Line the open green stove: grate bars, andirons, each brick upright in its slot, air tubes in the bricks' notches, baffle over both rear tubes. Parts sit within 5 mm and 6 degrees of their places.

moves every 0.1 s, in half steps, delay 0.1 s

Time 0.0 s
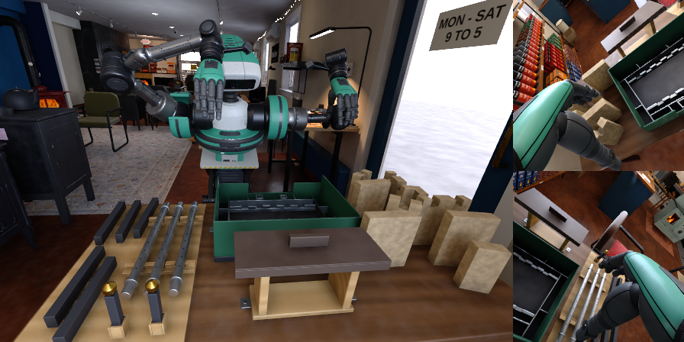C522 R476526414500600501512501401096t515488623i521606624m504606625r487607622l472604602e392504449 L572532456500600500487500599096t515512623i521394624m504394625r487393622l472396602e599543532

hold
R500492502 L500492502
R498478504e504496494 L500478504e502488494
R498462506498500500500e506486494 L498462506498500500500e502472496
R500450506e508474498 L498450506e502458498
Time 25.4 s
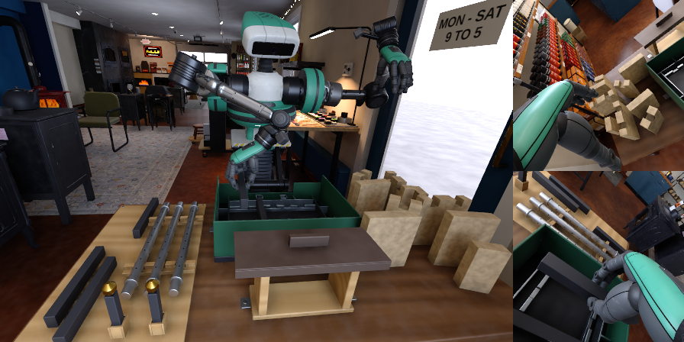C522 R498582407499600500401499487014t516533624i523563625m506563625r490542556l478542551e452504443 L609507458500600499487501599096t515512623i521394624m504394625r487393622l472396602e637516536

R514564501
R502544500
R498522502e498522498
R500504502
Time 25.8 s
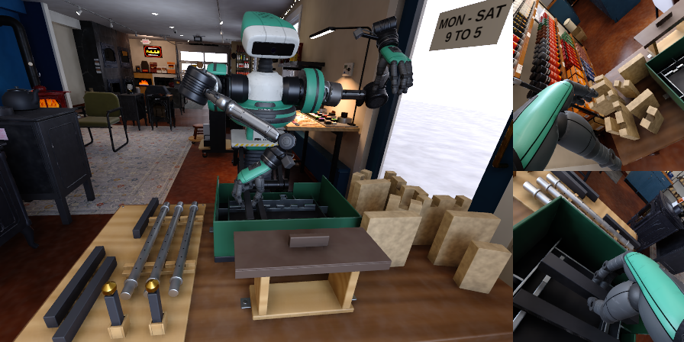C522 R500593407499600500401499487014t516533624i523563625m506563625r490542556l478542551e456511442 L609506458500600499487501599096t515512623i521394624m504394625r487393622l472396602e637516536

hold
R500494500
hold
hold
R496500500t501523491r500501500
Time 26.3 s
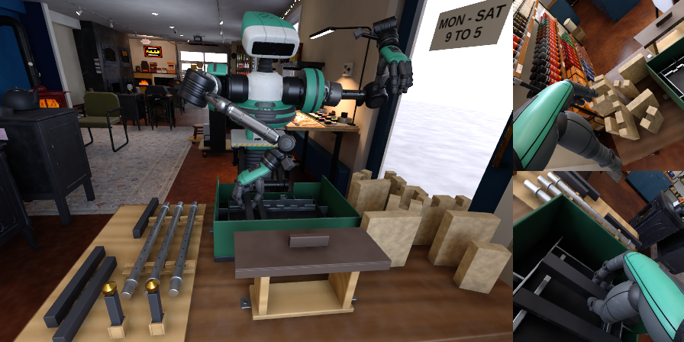C522 R500594407499600500401499487014t516533624i523563625m506563625r490542556l478542551e456512442 L609507458500600499487501599096t515512623i521394624m504394625r487393622l472396602e637516536

R496508500502500500500
R496516500504498500500
R498520500
R498522500502500502500
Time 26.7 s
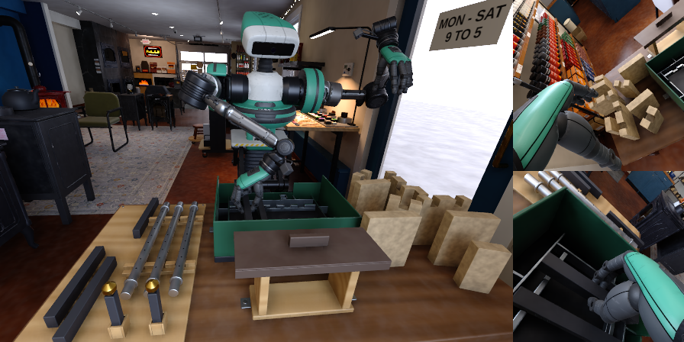C522 R499598407499600502401499486014t515533624i523563625m506563625r490543556l478542551e456514442 L609507458500600499487501599096t515512623i521394624m504394625r487393622l472396602e637516536

R498520502
R500514502
R500508500
R500502500
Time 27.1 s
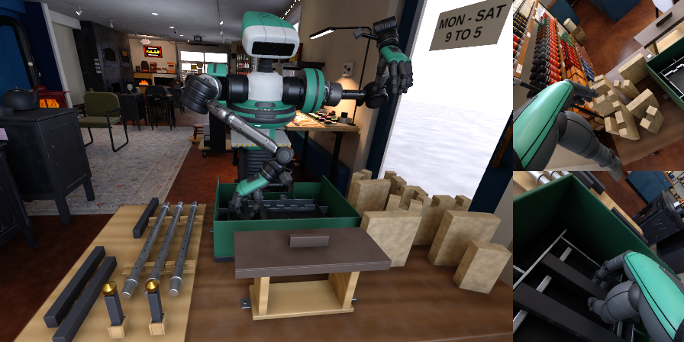C522 R499603407498600503401499486014t515533624i523563625m506563625r490543556l478542551e457517442 L609507458500600499487501599096t515512623i521394624m504394625r487393622l472396602e637516536

hold
hold
hold
R500502502t500512496i500494498m500494497
Rt500501500i500500501m500500501
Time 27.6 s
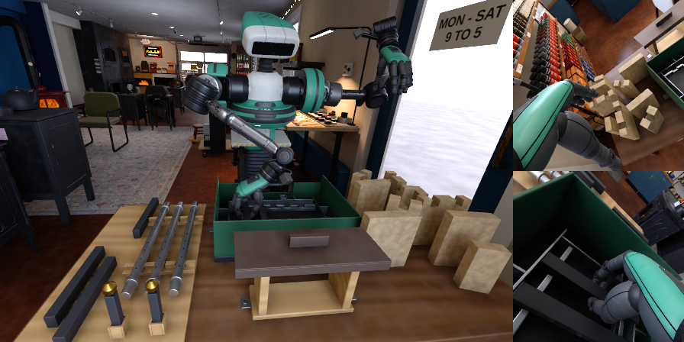C522 R499603407498600502401499486014t515533624i523563625m506563625r490543556l478542551e458517442 L609507458500600499487501599096t515512623i521394624m504394625r487393622l472396602e637516536

Rt500499500i500501500m500501500
Rt500499500i499502500m500502500
Rt500499499i500502499m500502499
R498500500t500498500i500503500m500503500
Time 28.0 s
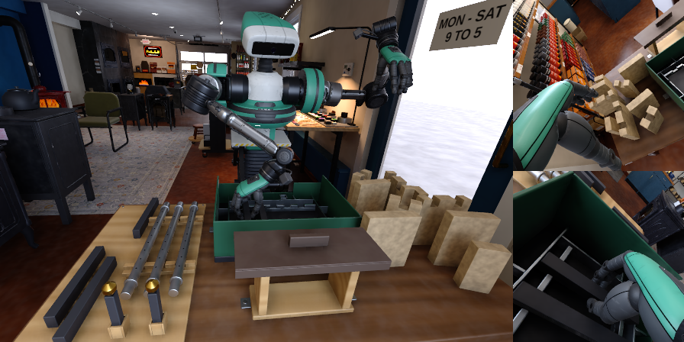C522 R499603407498600502401499486019t515531624i523565625m506565625r490543556l478542551e458517442 L609507458500600499487501599096t515512623i521394624m504394625r487393622l472396602e637516536

Rt500497500
Ri500501500
R500490500t500497500r500499502l500499501
R500476500l501498503
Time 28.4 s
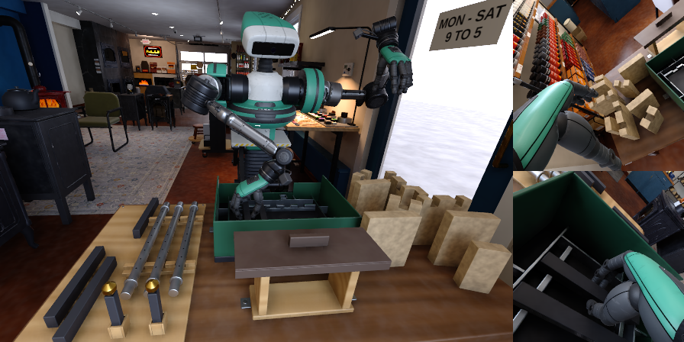C522 R499603407498600502401499486024t515528624i523567625m506567625r490543556l478542551e457517442 L609506458500600499487501599096t515512623i521394624m504394625r487393622l472396602e637516536

R498452500i500501500m500501500r500498506l501498505
R494424502r500499504l500500504
R480408501498500498500t500498501i501502501m500501501l500500502
R458404502494500498500r500500502l500500502
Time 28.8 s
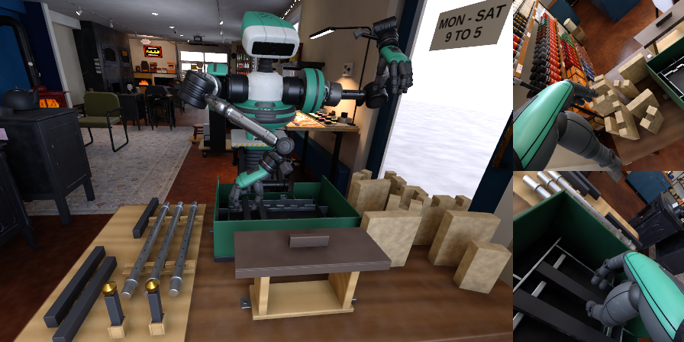C522 R498590407498600502401499486027t515526624i523568625m507568625r490541562l478540556e452508443 L609507458500600499487501599096t515512623i521394624m504394625r487393622l472396602e637516536

R434420505492500498500
R410448507490500499500r500500502
R394476507488502499500r500500502l500500502
R388496506488502499500r500500502
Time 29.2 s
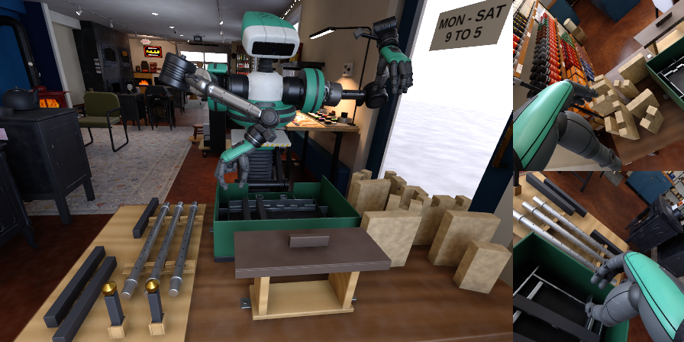C522 R482576408500600495401500486029t515524625i524569626m507568626r490541564l478540558e432500448 L609507458500600499487501599096t515512623i521394624m504394625r487393622l472396602e637516536

R388508506488502499500l501500501e406490541
R388512508488502501500r500500501e406498551
R388512508486500501500e411510557
R388514508486500499500e411514567
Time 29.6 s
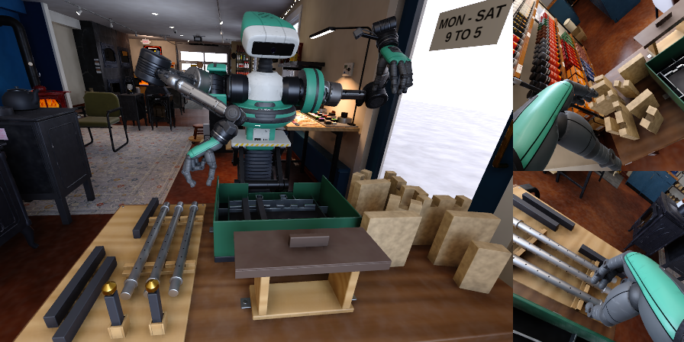C522 R460577409502599486401500487029t515524625i524569626m507568626r490541565l479540559e416499455 L609506458500600499487501599096t515512623i521394624m504394625r487393622l472396602e637516536

R388514508486502499500e414522574
R388514508488502499500e416546584 Le500498500
R392524507488502499500e424560590
R398540507488502501500e440560585
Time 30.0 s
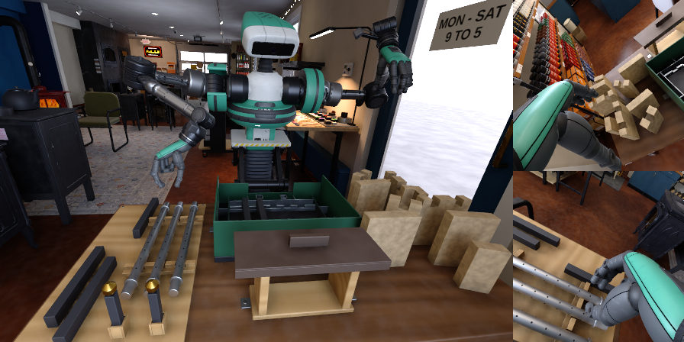C522 R433581410504597475401501488029t515524625i524569626m507568626r490541566l479540559e392509477 L609507458500600499487501599096t515512623i521394624m504394625r487393622l472396602e637516536

R416558506490502501500e463544562
R446576505492500500500e486536531
R474570499
R490550501
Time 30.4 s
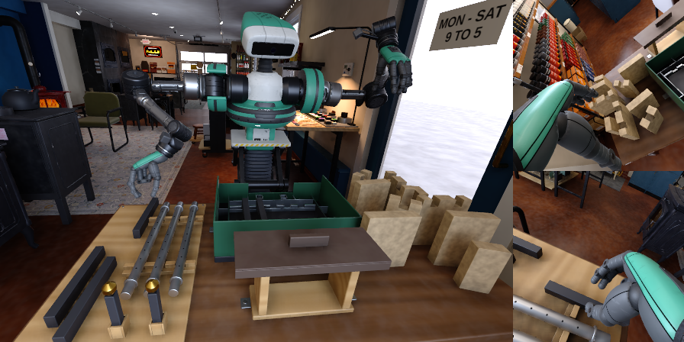C522 R418594411504595469401500488029t515524625i524569626m507568626r490541566l479540559e387517485 L609506458500600499487501599096t515512623i521394624m504394625r487393622l472396602e637516536

R498528500
R502512500
hold
hold
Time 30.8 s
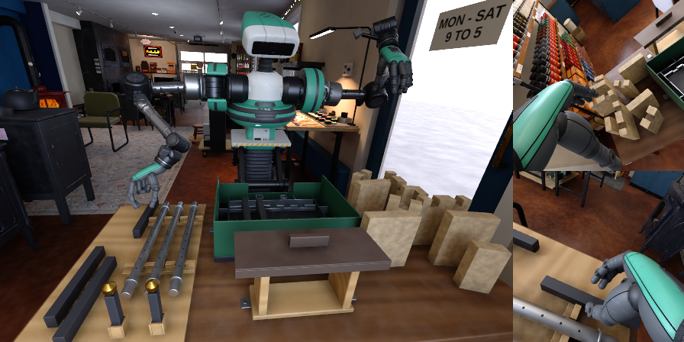C522 R417600411504595469401500488029t515524625i524569626m507568626r490541566l479540559e388517484 L609506458500600499487501599096t515512623i521394624m504394625r487393622l472396602e637516536

hold
R500508502500502500500
R502520504
R502530504
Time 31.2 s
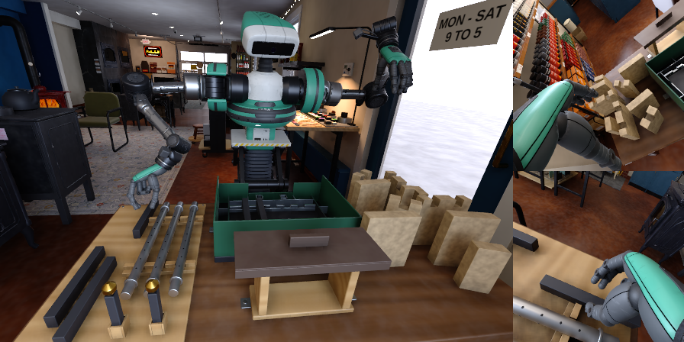C522 R417602411503595469401500489029t515524625i524569626m507568626r490541566l479540559e389518483 L609506458500600499487501599096t515512623i521394624m504394625r487393622l472396602e637516536

R502534502t500502499i500498499m500499499
R502532500t500502500m500498500
R500524500t500502500
R500512500i500499500
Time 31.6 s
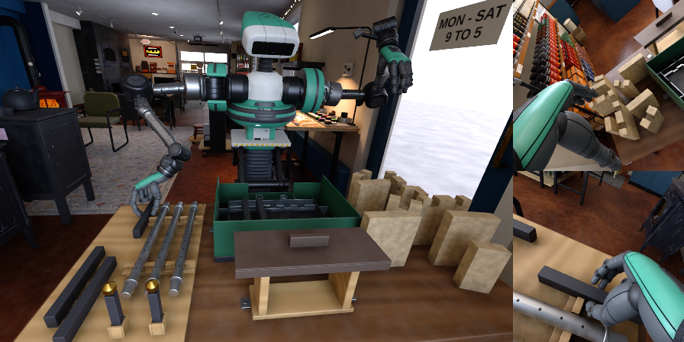C522 R418608411504595469401500489026t515526625i524567625m506567626r490541566l479540559e390519480 L609506458500600499487501599096t515512623i521394624m504394625r487393622l472396602e637516536

hold
R500500502
Rt500502500i500499501m500498500
Rt500504499i499499500m500498499
Rt501510498i499496499m500495498r500500498l500500499
Rt500504500i500495500m500495500r500499500l500499500
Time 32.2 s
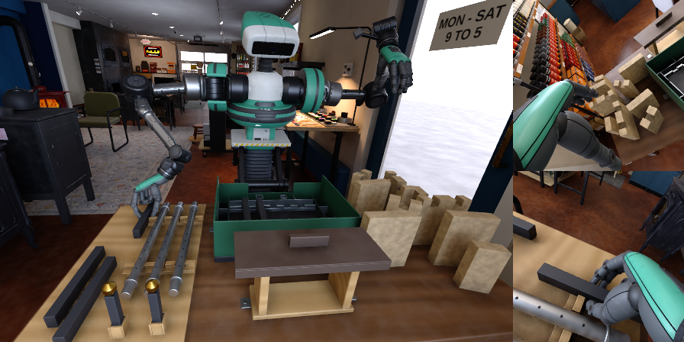C522 R418609412504595469401500489021t515529624i523565625m506565625r490541566l479540559e390519480 L609506458500600499487501599096t515512623i521394624m504394625r487393622l472396602e637516536

Rt500498500
Rt500501500i500501500m499500500r500500501
Rt501512496i499497498m499496497r500501499l500501499
Rt502523493i499492497m499492496r500500497l501500497
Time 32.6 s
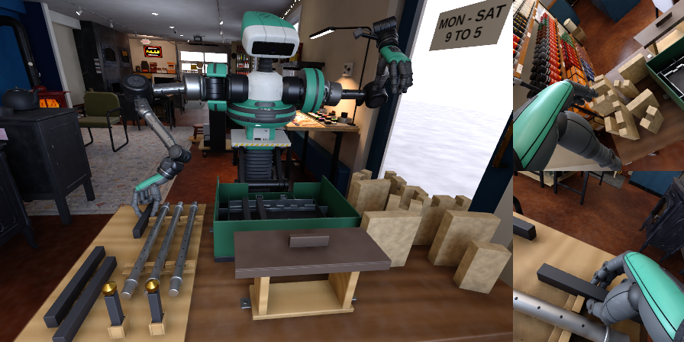C522 R418609412504595469401500489017t515531624i523563625m506563625r490540565l479539559e390519480 L609506458500600499487501599096t515512623i521394624m504394625r487393622l472396602e637516536

R500498500t503526490i498489496m500489495r500500497l501501497
R500486500r500500497
R500470500i498488496m500488495r500500497l500500498
R504442500r500500497l500500498
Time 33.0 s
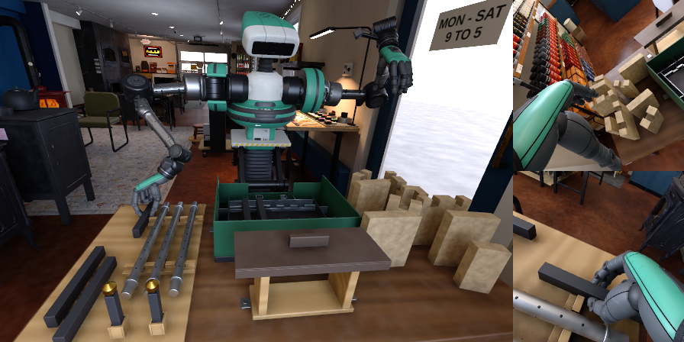C522 R418607412504595469401500489014t515533624i523563625m506563625r490540561l479540556e390519481 L609506458500600499487501599096t515512623i521394624m504394625r487393622l472396602e637516536

R512420501r500500497l500500498
R524396503m499487494r500501497l500501498
R540390502
R560402501r500501498l500501498
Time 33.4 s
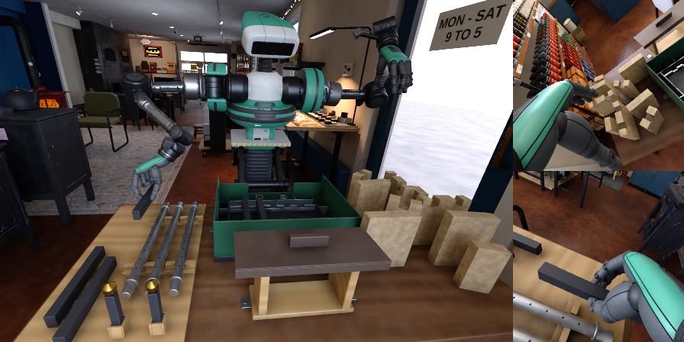C522 R423588412504595469401500489014t515533624i523562625m507562625r490541558l479540553e388516485 L609506458500600499487501599096t515512623i521394624m504394625r487393622l472396602e637516536

R578418500e526470453
R594436499
R604454499i499488496r499501499l500501499
R612472500
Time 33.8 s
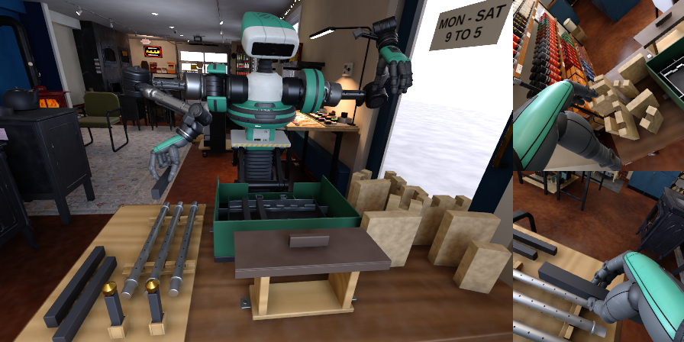C522 R442574411503595469401500489014t515533624i523562625m507562625r490541557l478541551e395510472 L609506458500600499487501599096t515512623i521394624m504394625r487393622l472396602e637516536

R614482502
R614488502502498500500e586482424
R614490502e599462431
R614488502e607442443
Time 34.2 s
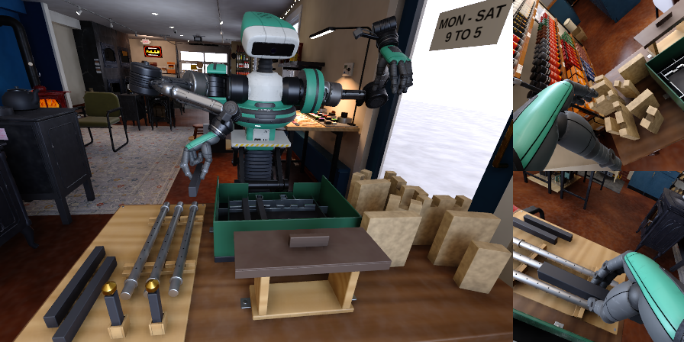C522 R467573412503595470401499488014t515533624i523562625m507562625r490542556l478542551e414505455 L609506458500600499487501599096t515512623i521394624m504394625r487393622l472396602e637516536

R612488502e610448454
R610488502e614458464
R610488502500498498500e609482473
R610486502e597504479
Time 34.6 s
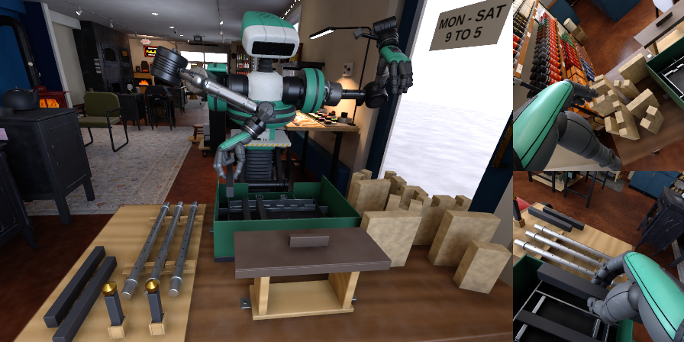C522 R491571411503595469401499488014t515533624i523562625m507562625r490542556l478542551e439497446 L609507458500600499487501599096t515512623i521394624m504394625r487393622l472396602e637516536

R610488502e597518483
R610488502e600516491
R610496504e602518499
R608502501e602520507
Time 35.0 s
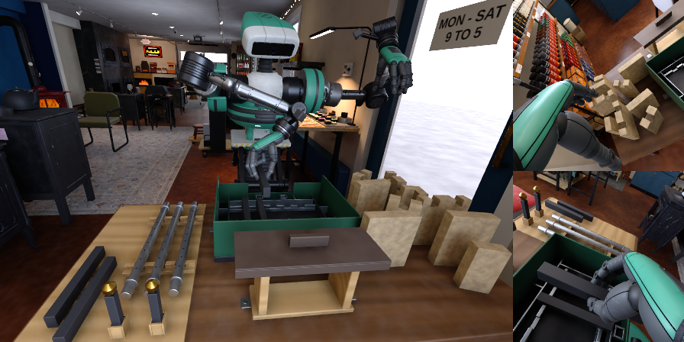C522 R512570412503595470401499488014t515533624i523562625m507562625r490542556l478542551e456500444 L609507458500600499487501599096t515512623i521394624m504394625r487393622l472396602e637516536

R602522503e597542511
R584552504e579576510
R562572501e559594513
R534580500e537592512
